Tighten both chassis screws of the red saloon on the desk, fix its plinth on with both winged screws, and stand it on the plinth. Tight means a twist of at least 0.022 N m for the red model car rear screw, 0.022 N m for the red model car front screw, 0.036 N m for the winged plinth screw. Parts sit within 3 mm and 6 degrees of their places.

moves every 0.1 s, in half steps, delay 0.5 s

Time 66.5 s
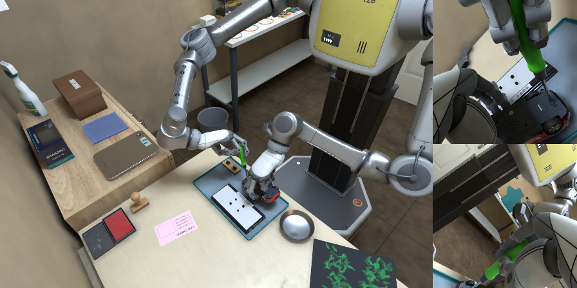C544 R499659401550582473586453519002t521561623i527580638m505579639r489543571e472596482 L520679382509599488579500561051t513483634i526416636m507415635r489454560e612640359

R516502509508560486500 Lt501464490
R511502504505534493500 Lt501464490
Lt501464490
Lt501464490
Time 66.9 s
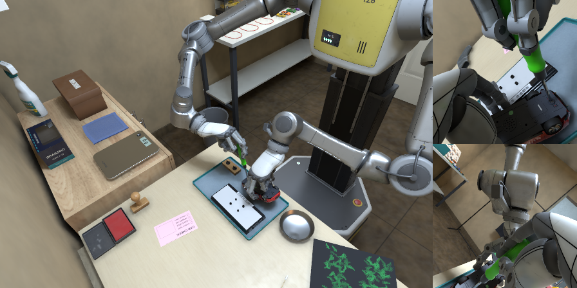C544 R500659404539580456575444465002t521561623i527580638m505579639r489543571e471601507 L520679382509599488579500561051t513483634i526416636m507415635r489454560e612640359

Lt501464490
R504502499 Lt501464490
R502496500 Lt501464490
R502490500500498500500 Lt501464490
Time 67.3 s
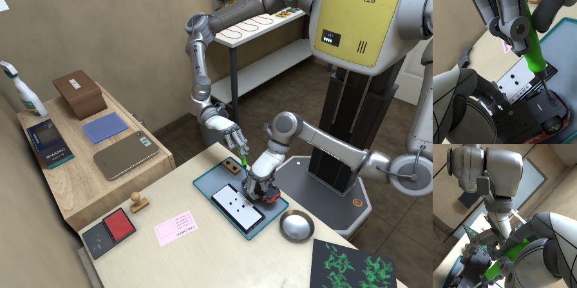C544 R502660405528580448553442439002t521561623i527580638m505579639r489543571e473599525 L520679382509599488579500561051t513483634i526416636m507415635r489454560e612639359

R498488498497482505500e497502482 L502502500t500464490
R493488497494460509500e496512456 Lt500464490
R488490490488436514500e495518416 Lt500464490
R487490484485416517500e493514375 Lt500464490
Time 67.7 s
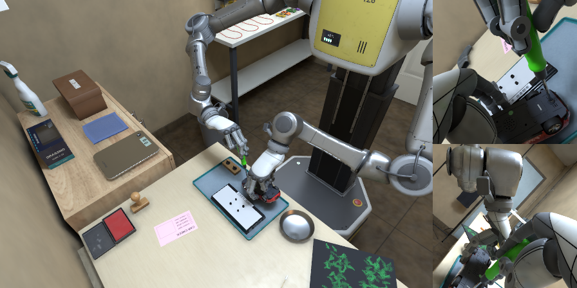C544 R501659406528580447553441439002t521560623i527580638m505579639r489543571e473599525 L520679382509599488579500561051t513483634i526416636m507415635r489454560e612639359

R490490479483406519500e496502346 Lt500464490
R496492476486404521500e505490330 Lt500463490
R500494476486404523500e519482326 Lt500463490m500518495
R504494477484404523500e530472330 Lt500463490
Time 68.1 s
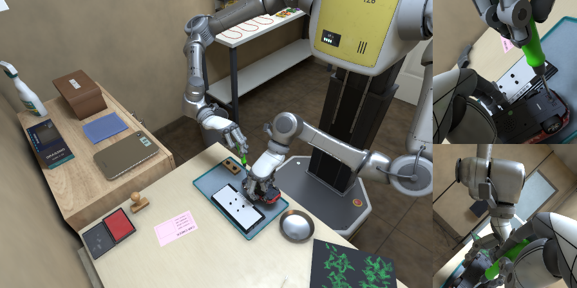C544 R500658405536580452570442458003t521560623i527580638m505579639r489543571e473601517 L520679382509599488579500561051t513483634i526416636m507415635r489454560e612640359

R508492478484404523500e540466340 Lt500463490
R510492480486408523500e542454356 Lt500463490
R511492484489422518500e538444385 Lt500463490
R508492488491440516500e529446413 Lt500463490
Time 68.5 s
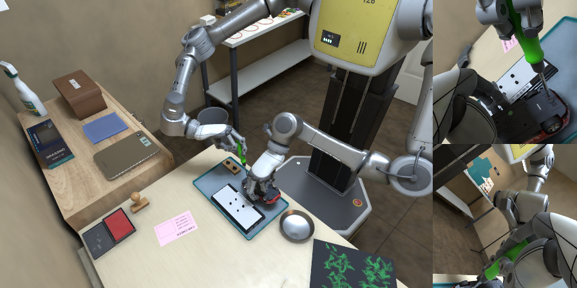C544 R499657402550581469586450511003t521560623i527580638m505579639r489543571e472601494 L520679382509599488579500561051t513483634i526416636m507415635r489454560e612640359

R505494495496466509500e520464452 Lt500463490
R502496500499486504500 Lt500463490
Lt500463490
R501498504 Lt500463490
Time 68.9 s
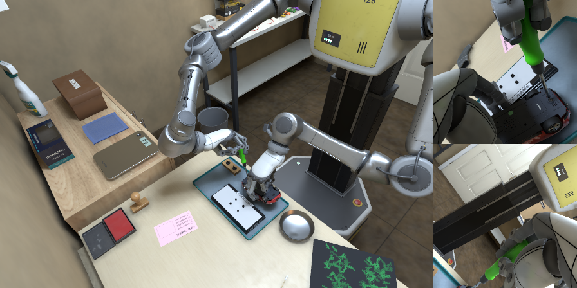C544 R500656398550586495562468572003t521560623i527580638m505579639r489543571e480592459 L520679382509599489579500561051t513483634i526416636m507415635r489454560e612640359

Lt500463490
Lt500463490
R503502504 Lt500463490
R503504504498502500500 Lt500463490
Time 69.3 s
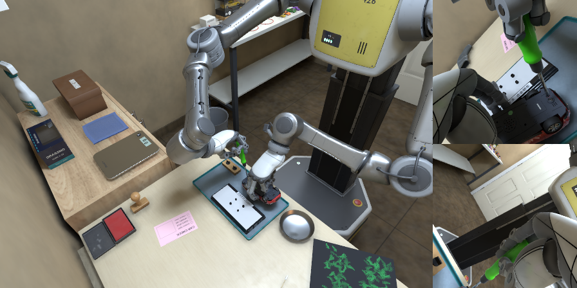C544 R501655397547588500551472581003t521560623i527580638m505579639r489543571e482587453 L520679382509599489579500561051t513483634i526416636m507415635r489454560e612640359

R505508503 Lt501463490
R502508502 Lt501463490
R504508501 Lt501463490
R502506500500504500500 Lt501463490
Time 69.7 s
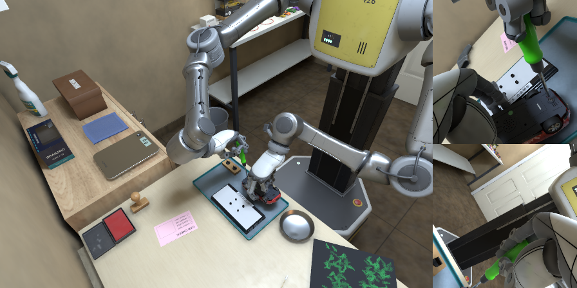C544 R501655397547588501551472581003t521560623i527580638m505579639r489543571e482587453 L520679382509599489579500561051t513483634i526416636m507415635r489454560e612640359

R501506504503522495500 Lt501463490
R496508511508544490500 Lt501463490
R493510518512568486500 Lt501463490
R493510520515584481500e460526605 Lt501463490
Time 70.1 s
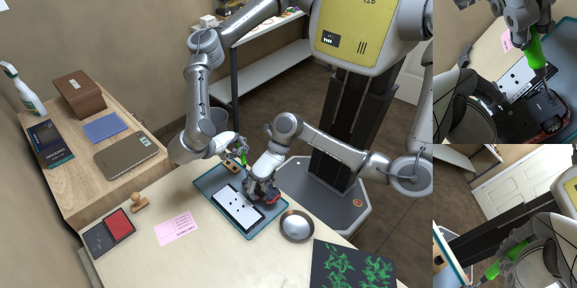C544 R501657398547588500552473581003t521560623i527580638m505579639r489543571e482588453 L520679382509599489579500561051t513483634i526416636m507415635r489454560e612640359

R496510523514594479500e455522630 Lt501463490
R500508524516596479500 Lt501463490
R507508525516594479500e479540661 Lt501463490
R510508523514594479500e498550667 Lt501463490
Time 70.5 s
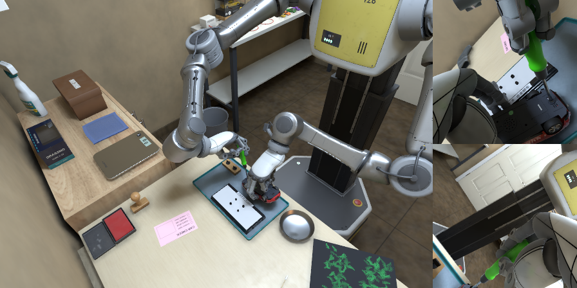C544 R501658398550586493566467567002t521561623i527580638m505579639r489543571e481590457 L520679382508599488579500561051t513483634i526416636m507415635r489454560e612640359

R512506522514596479500e512544665 Lt501463490
R516504519514592477500e517524645 Lt501463490
R515504516511578482500e514506609 Lt501463490
R514504510510560486500e514502577 Lt501463490
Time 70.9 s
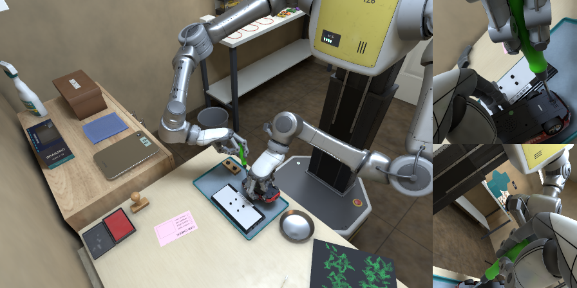C544 R500659402549582470587452511002t521561623i527580638m505579639r489543571e472594483 L520679382509599488579500561051t513483634i526416636m507415635r489454560e612640359

R511502504504534491500 Lt501463490
Lt501463490
Lt501463490
Lt501463490
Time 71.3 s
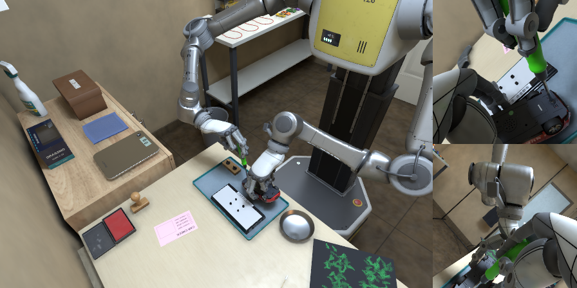C544 R501660405535580451567442453002t521561623i527580638m505579639r489543571e472600515 L520679382509599488579500561051t513483634i526416636m507415635r489454560e612639359

Lt501463490
R504496501 Lt501463490
R502490502500498502500 Lt501463490
R498488498497482505500 Lt501463490
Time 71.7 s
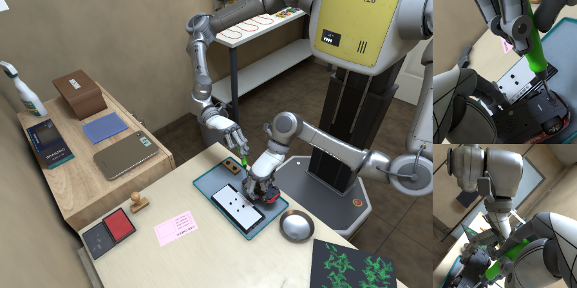C544 R502660406528580447553441439002t521561623i527580638m505579639r489543571e474600526 L520679382509599488579500561051t513483634i526416636m507415635r489454560e612639359

R493488495494460509500 Lt501463490
R490490490490436514500e495522416 Lt501463490
R487490484487416519500e489510376 Lt501463490
R490490479484406521500e492500345 Lt501463490
R494492477484404521500e501488331 Lt501463490
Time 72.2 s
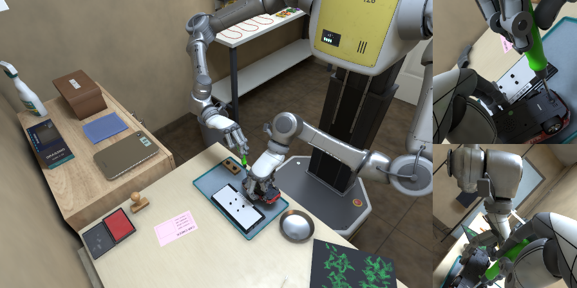C544 R502659406528580447554441440002t521560623i527580638m505579639r489543571e474600525 L520679382509599488579500561051t513483634i526416636m507415635r489454560e612639359

R500492476486404521500e515478326 Lt501463490
R504492477486404523500e525470329 Lt501463490
R508492478484404523500e535464339 Lt501463490
R510490478486406523500e542454356 Lt501463490
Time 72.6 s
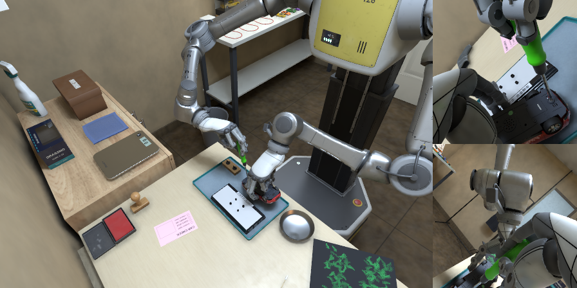C544 R500657404543580457581445478002t521560623i527580638m505579639r489543571e472603504 L520679382509599488579500561051t513483634i526416636m507415635r489454560e612640359

R511490482488420521500e535444382 Lt501463490
R510492488491440516500e527444414 Lt501463490
R506494497496466511500e517466448 Lt501463490
Lt501463490
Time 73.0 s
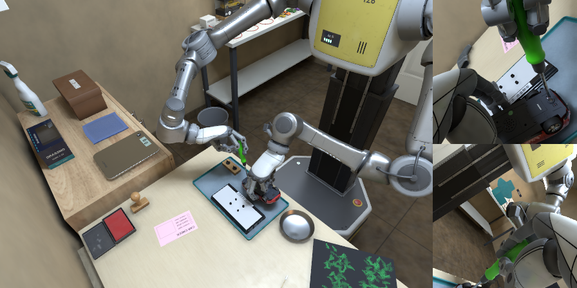C544 R499656401552583480581459542002t521560623i527580638m505579639r489543571e476598472 L520679382509599488579500561051t513483634i526416636m507415635r489454560e612640359

Lt502463490
R500498502500500500500 Lt502463490
Lt502463490
Lt502463490
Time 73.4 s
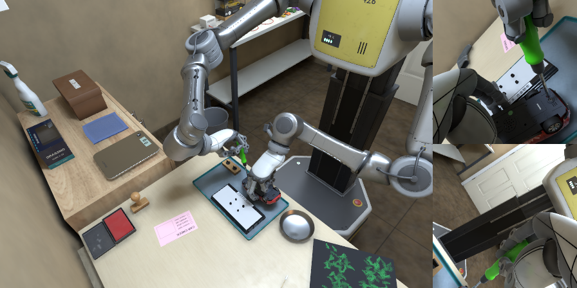C544 R501655398548588498554472580002t521560623i527580638m505579639r489543571e481588455 L520679382509599489579500561051t513483634i526416636m507415635r489454560e612640359

R500502502500500498500 Lt502463490
R500506500 Lt502463490
R502508500 Lt502463490
R504508499 Lt502463490
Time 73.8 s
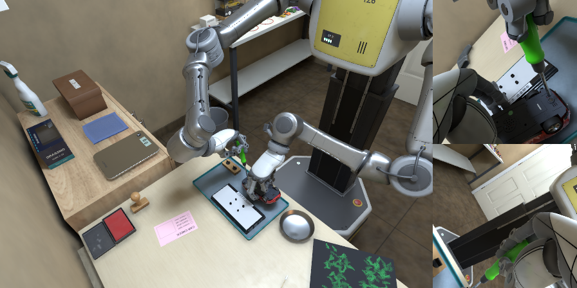C544 R501655398547589500552473581002t521560623i527580638m505579639r489543571e482588454 L520679382509599489579500561051t513483634i526416636m507415635r489454560e612640359

R504508499500500500500 Lt502463490
R502508500502504500500 Lt502463490
R499508504505522495500 Lt502463490
R496508511508544490500 Lt502463490
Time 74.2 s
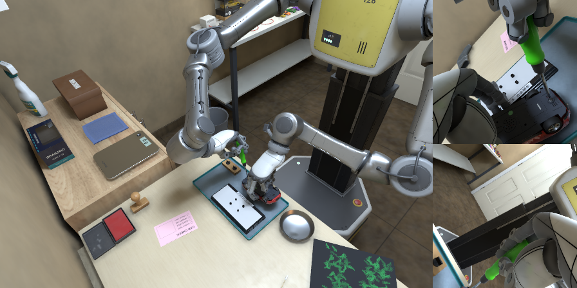C544 R501656398547588500552472581002t521560623i527580638m505579639r489543571e482589454 L520679382509599489579500561051t513483634i526416636m507415635r489454560e612640359

R493510518512568486500e467524573 Lt502463490
R494510521513586481500e453522606 Lt502463490
R496510523514594479500 Lt502463490
R500508524516594479500 Lt502463490
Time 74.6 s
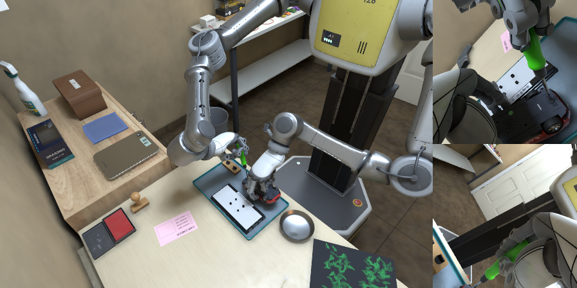C544 R501658397548588500553471580002t521561623i527580638m505579639r489543571e483590454 L520679382508599489579500561051t513483634i526416636m507415635r489454560e612639359

R506508523516594479500 Lt502463490
R510508523516596479500e494542668 Lt502463490
R512506522516596477500e513546668 Lt502463490
R516506521514592479500e517528649 Lt502463490
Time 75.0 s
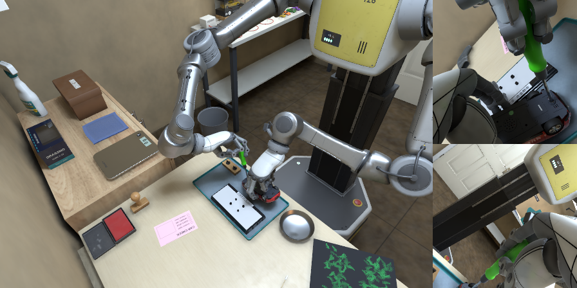C544 R500659399552584485578461549002t521561623i527580638m505579639r489543571e477593467 L520679382508599488579500561051t513483634i526416636m508415635r489454560e612639359

R517504515511578482500e513502612 Lt502463490
R514502512510560486500e512498575 Lt502463490
R509502504504534491500e509502539 Lt502463490
Re507506515 Lt502463490
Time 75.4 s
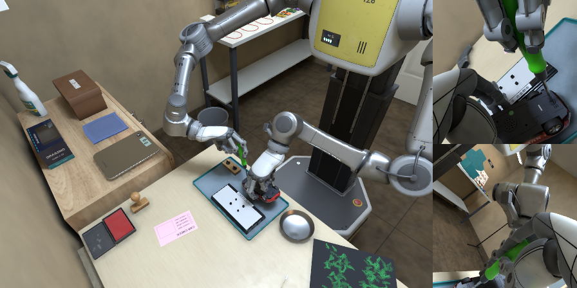C544 R500659403544580459581445480002t521561623i527580638m505579639r489543571e472601508 L520679382509599488579500561051t513483634i526416636m508415635r489454560e612639359

R504502499 Lt502463490
Lt502463490
Lt502463490
R502496502 Lt502463490
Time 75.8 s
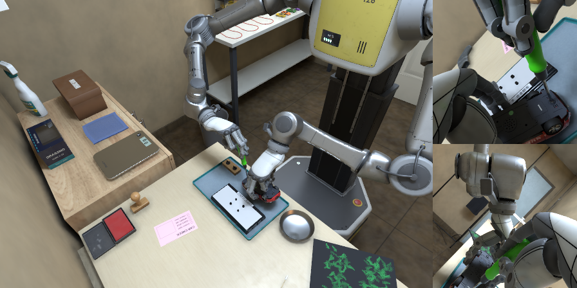C544 R501660405530580448557441442002t521561623i527580638m505579639r489543571e473600523 L520679382509599488579500561051t513483634i526416636m507415635r489454560e612640359

R500490502500498500500 Lt502463490
R498488498497482505500 Lt502463490
R493488495494462509500 Lt502463490
R490490490488436514500e493518416 Lt502463490
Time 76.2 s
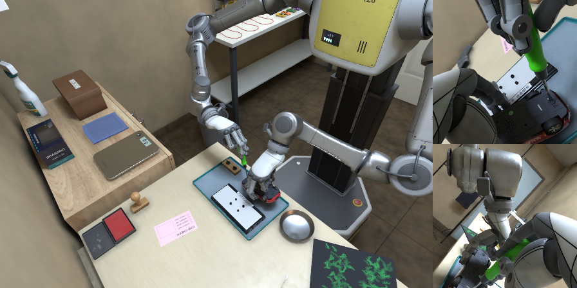C544 R502660406529580447552440439002t521561623i527580638m505579639r489543571e474600525 L520679382509599488579500561051t513483634i526416636m507415635r489454560e612639359

R487490484485416519500e491512374 Lt502463490
R490492477484406521500e496502344 Lt502463490
R494492477484404521500e505492330 Lt503463490m499518495
R500492476484404521500e514478324 Lt503463490
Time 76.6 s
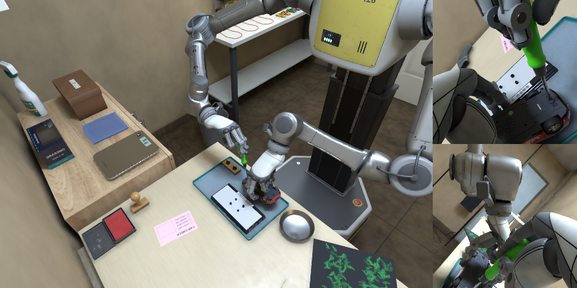C544 R501658406533579449562441448002t521560623i527580638m505579639r489543571e474601522 L520679382509599488579500561051t513483634i526416636m507415635r489454560e612639359

R502492477486404523500e527468328 Lt503463490
R506492479486404523500e539464338 Lt503463490
R510492478484406523500e544454354 Lt503463490
R513492481487422519500e537444383 Lt503463490
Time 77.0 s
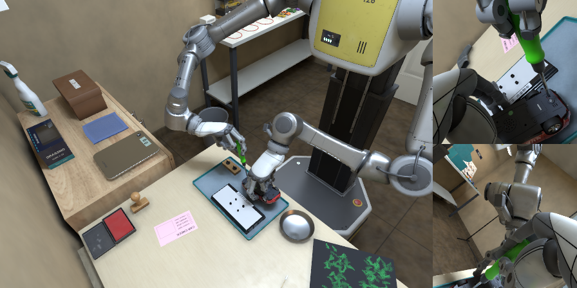C544 R499657403549580465585448503002t521560623i527580638m505579639r489543571e473602495 L520679382509599488579500561051t513483634i526416636m507415635r489454560e612639359

R510492488491440516500e529446413 Lt503463490
R506494497496466511500e517466450 Lt503463490
Lt503463490
R501498504500498502500 Lt503463490
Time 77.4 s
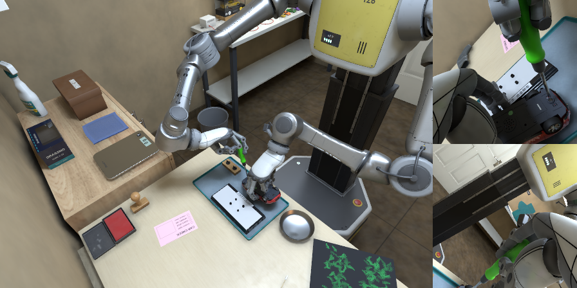C544 R499656400553584487574462556002t521560623i527580638m505579639r489543571e477598471 L520679382509599488579500561051t513483634i526416636m507415635r489454560e612640359

Lt503463490
Lt503463490
R504502499 Lt503463490
R504504497500500502500 Lt503463490
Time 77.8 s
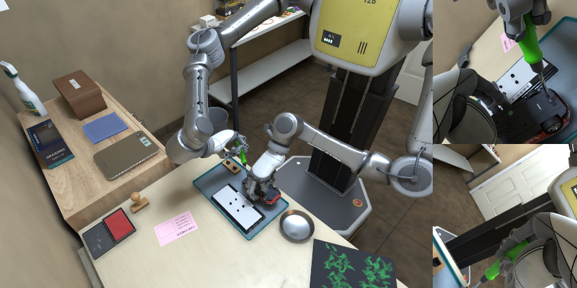C544 R501655398548588500552472581002t521560623i527580638m505579639r489543571e482588454 L520680382509599489579500561051t513483634i526416636m507415635r489454560e612640359

R504508499 Lt503463490
R504508499 Lt503463490
R504508499 Lt503463490
R504506501500504500500 Lt503463490
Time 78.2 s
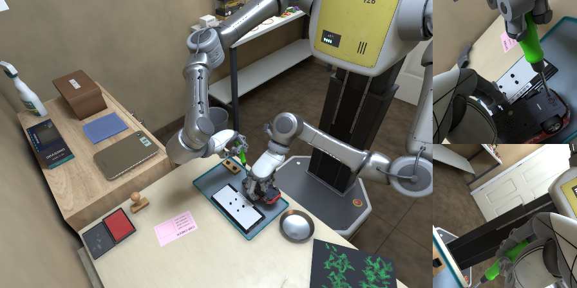C544 R501655398547588501551472581002t521560623i527580638m505579639r489543571e482588453 L520679382509599489579500561051t513483634i526416636m507415635r489454560e612640359

R499506506503522495500 Lt503463490
R496508511506544491500 Lt503463490
R493510516512568486500e468524571 Lt503463490
R494510521515586481500e457524606 Lt503463490
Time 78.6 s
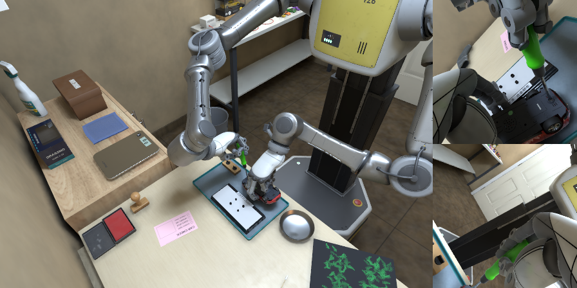C544 R501657397547588501551472581002t521560623i527580638m505579639r489543571e483589452 L520679382509599489579500561051t513483634i526416636m507415635r489454560e612640359

R496510523514594479500e453526633 Lt503463490
R498508525514596479500e459526650 Lt503463490
R505508526516594479500e477538663 Lt503463490
R509508525516594479500e494544668 Lt503463490
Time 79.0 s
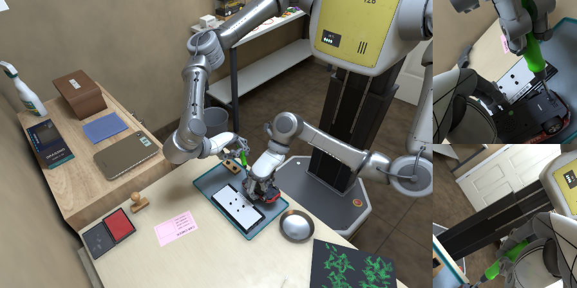C544 R500658398550586492570465562002t521561623i527580638m505579639r489543571e479592460 L520679382508599489579500561051t513483634i526416636m507415635r489454560e612640359

R512506522514596479500e511544667 Lt503463490
R516504519513594481500 Lt503463490
R517504515511578484500 Lt503463490
R514502512508560486500 Lt503463490
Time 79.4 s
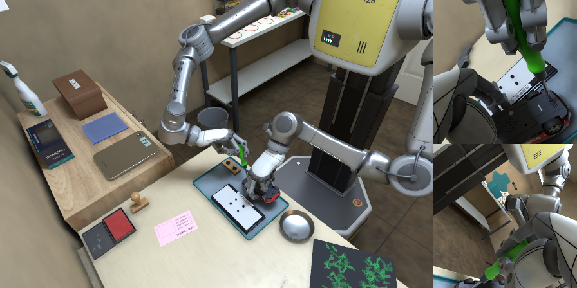C544 R500659402548582468587450503002t521561623i527580638m505579639r489543571e471596490 L520679382509599488579500561051t513483634i526416636m507415635r489454560e612640359

R509502504504534491500 Lt503463490
Lt503463490
Lt503463490
Lt503463490
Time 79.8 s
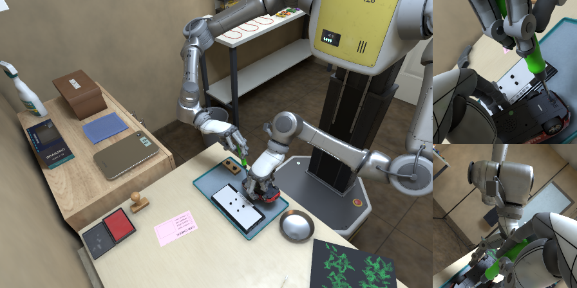C544 R501660405532581451564443449002t521561623i527580638m505579639r489543571e472600519 L520679382509599488579500561051t513483634i526416636m507415635r489454560e612639359

R504502501 Lt503463490
R504496501 Lt503463490
R502490502500498500500 Lt503463490
R498488500497482505500e497502482 Lt503463490
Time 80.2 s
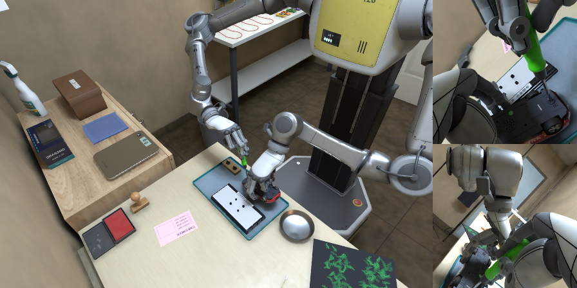C544 R502659405528581448553442439002t521561623i527580638m505579639r489543571e473598524 L520679382509599488579500561051t513483634i526416636m507415635r489454560e612639359

R493488497494462509500e496512458 Lt503463490
R488490490488436514500e495518418 Lt503463490
R487490484485416517500e494514377 Lt503463490
R490490477485406519500e498504346 Lt503463490
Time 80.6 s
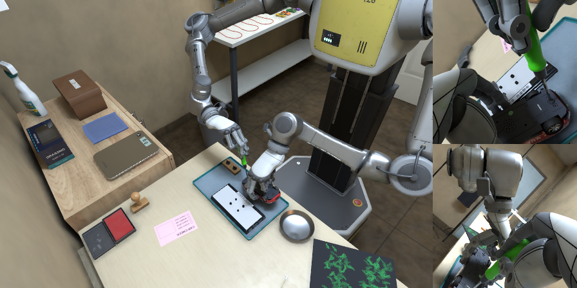C544 R502659405528581448553442439002t521560623i527579638m505579639r489543571e473599525 L520679382509599488579500561051t513483634i526416636m507415635r489454560e612639359

R494492477486404521500e505494330 Lt503463490
R498492476486404521500e517480326 Lt503463490
R502494477486404521500e529472328 Lt503463490
R508492476486404523500e543470337 Lt503463490
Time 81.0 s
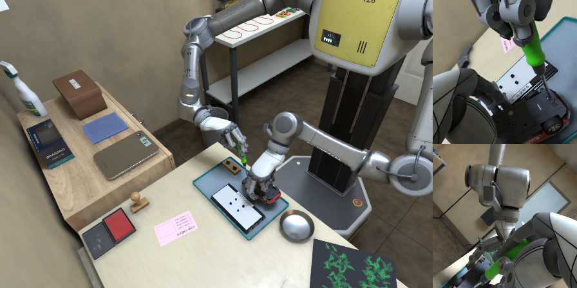C544 R500657405538580453574443464002t521560623i527579638m505579639r489543571e472600517 L520679382509599488579500561051t513483634i526416636m507415635r489454560e612639359

R512492479486406523500e546458353 Lt503463490
R511492484487420519500e542452384 Lt503463490
R508492488490440514500e531456417 Lt503463490
R505494495496466509500e521472449 Lt503463490
